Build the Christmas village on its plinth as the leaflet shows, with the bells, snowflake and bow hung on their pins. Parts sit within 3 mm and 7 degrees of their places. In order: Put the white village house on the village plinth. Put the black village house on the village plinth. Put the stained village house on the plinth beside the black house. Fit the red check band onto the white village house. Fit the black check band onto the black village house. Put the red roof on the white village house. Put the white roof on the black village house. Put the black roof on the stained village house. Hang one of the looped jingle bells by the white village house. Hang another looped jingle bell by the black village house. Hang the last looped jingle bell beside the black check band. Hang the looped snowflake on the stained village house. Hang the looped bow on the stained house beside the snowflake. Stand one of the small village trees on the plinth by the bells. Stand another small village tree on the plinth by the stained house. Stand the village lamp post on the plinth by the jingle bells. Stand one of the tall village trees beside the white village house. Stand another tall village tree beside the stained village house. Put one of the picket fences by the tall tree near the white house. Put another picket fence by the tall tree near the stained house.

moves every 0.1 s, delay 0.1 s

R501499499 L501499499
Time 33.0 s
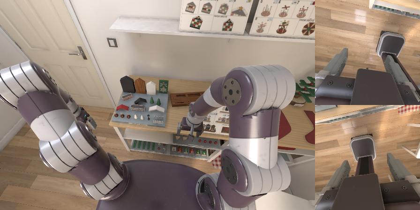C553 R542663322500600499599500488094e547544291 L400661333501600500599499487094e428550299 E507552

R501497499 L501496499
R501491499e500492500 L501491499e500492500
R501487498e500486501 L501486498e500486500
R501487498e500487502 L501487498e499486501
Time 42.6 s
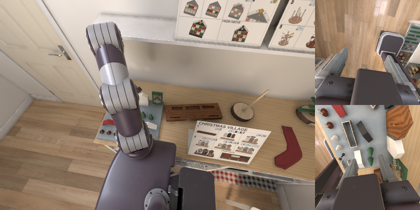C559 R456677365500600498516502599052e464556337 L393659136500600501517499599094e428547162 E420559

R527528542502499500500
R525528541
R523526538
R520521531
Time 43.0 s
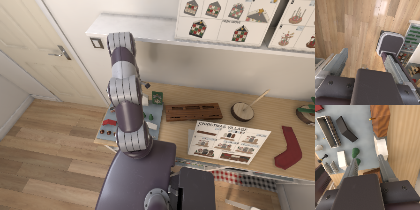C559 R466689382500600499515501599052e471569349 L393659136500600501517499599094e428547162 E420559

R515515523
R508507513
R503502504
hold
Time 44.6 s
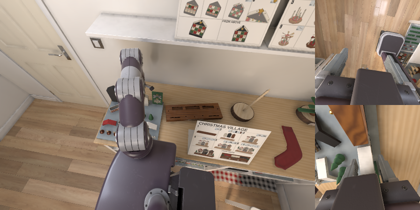C559 R470709391500600499515501599052e473590358 L393659136500600501517499599094e428547162 E420559

hold
hold
R501498499501500500475
hold
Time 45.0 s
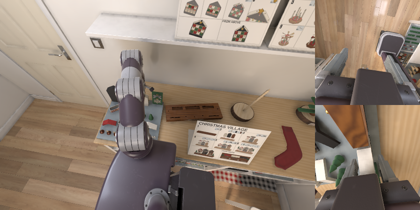C559 R470711391500600499515501599052e473591358 L393659136500600501517499599094e428547162 E420559

hold
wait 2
R500500500500500500494
hold
hold
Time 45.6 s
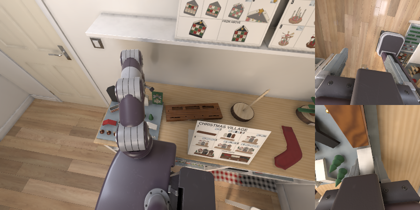C559 R470711391500600499515501599032e473591358 L393659136500600501517499599094e428547162 E420559

hold
R501491499
R502481498
R508473492
R515471484500499500500
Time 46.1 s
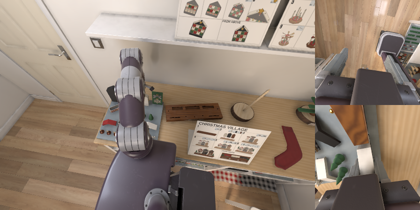C559 R471706391500600500515500599032e474585356 L393659136500600501517499599094e428547161 E420559

R524469476500497500500
R532469471499496499500
R542476473499495499500
R550485479499495500500
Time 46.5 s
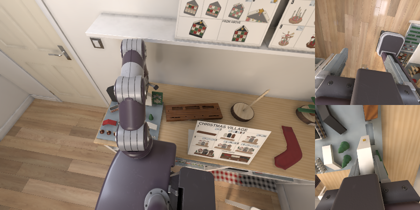C559 R479695383500600500512500599032e479574352 L393659136500600501517499599094e428547162 E420559

R555495487499495500500
R557503493499496499500
R558508498500496499500
R558510500500496499500
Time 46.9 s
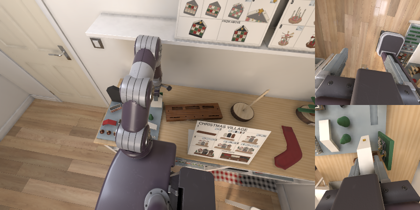C559 R500692377500600500505500600032e494571348 L393659136500600501517499599094e428547162 E420559

R557511501500496499500
R556511501500496499500
R555510501501496499500
R551509500501496499500
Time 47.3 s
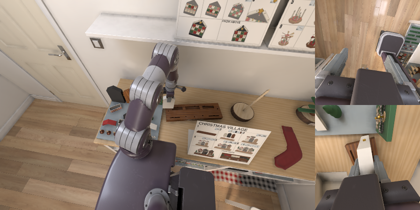C559 R526698378499600499499501600032e513580347 L393659136500600501517499599094e428547162 E420559

R541509500501497499500
R529509500500498499500
R515505500
R505501500500499499500
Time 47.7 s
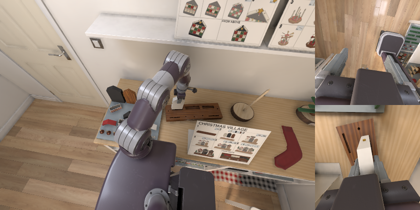C559 R540701378499600500495500600032e519586345 L393658136500600501517499599094e427547162 E420559

hold
hold
hold
hold
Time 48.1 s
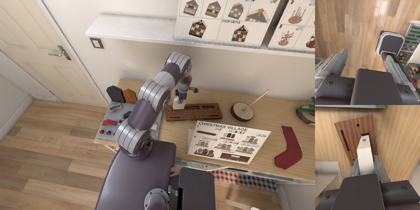C559 R542702378500600500494500600032e520587345 L393659136500600501517499599094e427547162 E420559

hold
R499498499
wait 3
R499500500
R498502500
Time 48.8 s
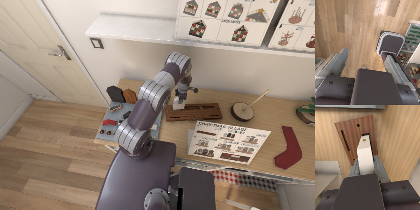C559 R542702378500600500494500600032e520586345 L393659136500600501517499599094e427547162 E420559

R498503500501500500500
R498503501
R498504500500500501500
R498504500
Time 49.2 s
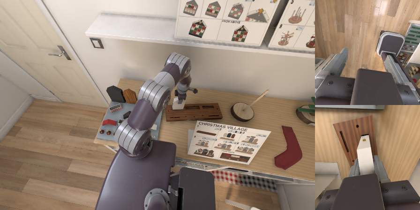C559 R541704379500600501494499600032e520587346 L393659136500600501517499599094e427547162 E420559

R499504499
R500504500
R500504499
R499504499
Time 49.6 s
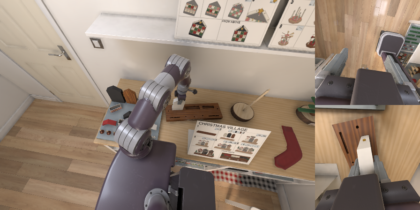C559 R541706379499600500494500600032e520590346 L393659136500600501517499599094e427547162 E420559

R499504499
R499504500
R500503500
R500501500501500500500
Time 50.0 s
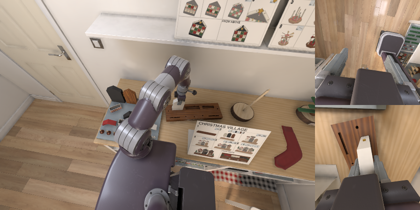C559 R541708379499600500494500600032e520592347 L393659136500600501517499599094e427547162 E420559

hold
hold
R500501500
R500499500
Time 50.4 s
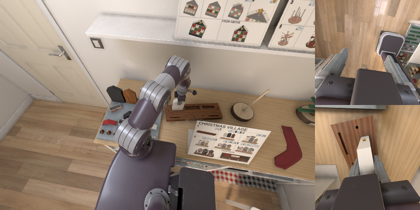C559 R541708379499600500494500600032e521592347 L393659136500600501517499599094e428547162 E420559

hold
hold
hold
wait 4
R499499499500500500516
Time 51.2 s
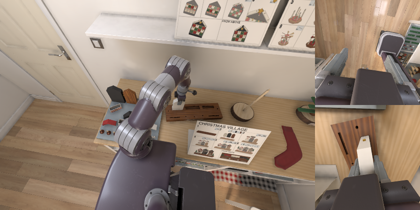C559 R541708379499600501494499600032e521592347 L393659136500600501517499599094e428547162 E420559

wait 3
R500499500
hold
hold
R499498499
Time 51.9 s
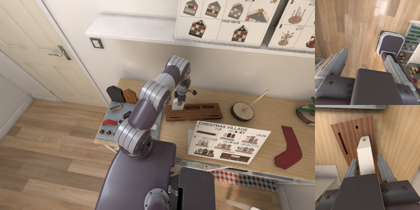C559 R541708379499600500494499600048e521592347 L393659136500600501517499599094e427547162 E420559

R499492499
R499485500
R499479499
R498476499
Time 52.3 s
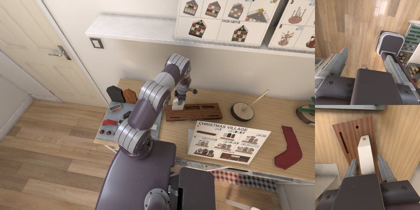C559 R541704379499600501494499600048e520589346 L393659136500600501517499599094e427547162 E420559

R494477500
R488480501
R475485502500501500500
R463488505
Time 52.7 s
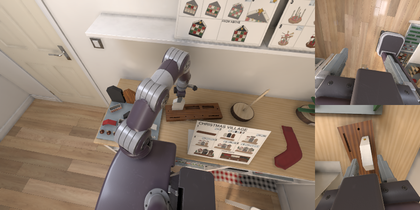C559 R537695379499600501495499600048e517581345 L393659136500600501517499599094e427547162 E420559

R453489507501502500500
R448489507501503500529
R445490507
R445492507500502501500
